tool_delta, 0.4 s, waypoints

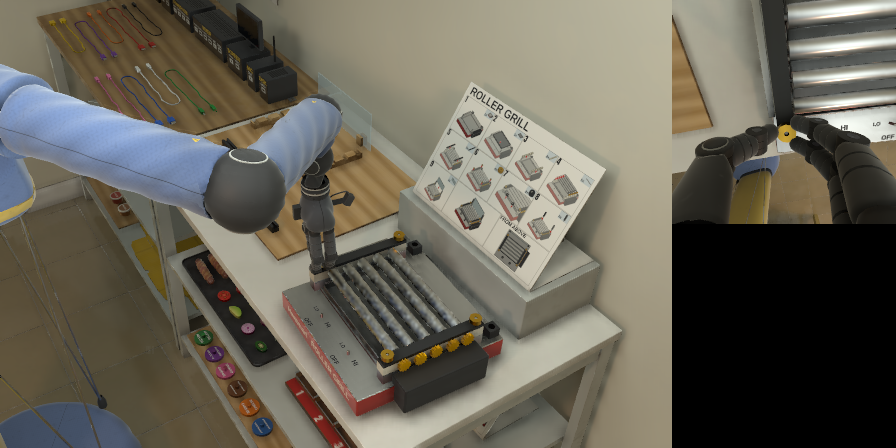R -40 1141 1284, 1 100 -2, 31 -3 -95, 14, tips 0 -19 176, 15 17 177, -15 19 178. Base. Camera 2160, 0 63 78, 100 0 0

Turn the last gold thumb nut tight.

R502501500500497589486t500517493i500489496m500485495 B500500500
